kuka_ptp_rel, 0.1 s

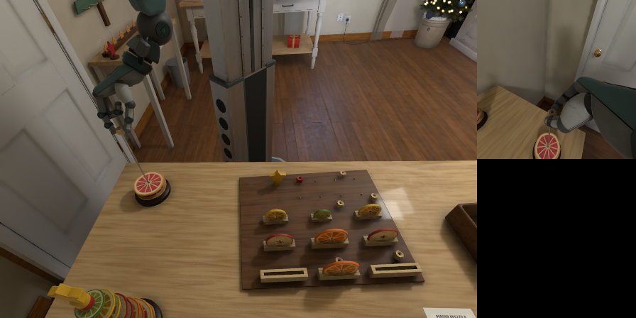R joints 92 71 108 -47 48, 75 -546 243, 43 -35 -83, -62 -78 0, 7, tips 16 30 124, 15 61 126, 7 44 67. Torso joints 981. Base. Camera 597 -621 564, -55 43 -71, 67 74 -7

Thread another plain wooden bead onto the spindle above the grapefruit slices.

PTP_REL {A1 0.01, A2 0.40, A3 -0.39, A4 -0.02, A5 -0.01}
GRIP(0.0)
